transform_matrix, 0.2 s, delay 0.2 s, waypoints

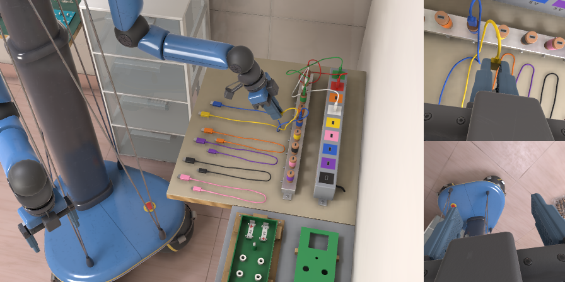R 441 -261 221, 0 0 -100, 0 -100 0, 94. L 427 452 120, 37 31 -87, 65 -76 1, 11. Base. Camera 1222 -356 1387, -51 37 -78, 62 79 -3
right matrix: 1.000 0.000 0.004 0.441 0.000 -1.000 0.000 -0.261 0.004 0.000 -1.000 0.221; gripper: 0.094
left matrix: 0.660 0.652 0.373 0.427 0.572 -0.758 0.314 0.452 0.488 0.006 -0.873 0.120; gripper: 0.011
base: 0.000 0.000 0.000

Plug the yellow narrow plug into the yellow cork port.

left matrix: 0.484 0.642 0.595 0.469 0.404 -0.767 0.499 0.478 0.776 -0.002 -0.630 0.105; gripper: 0.000
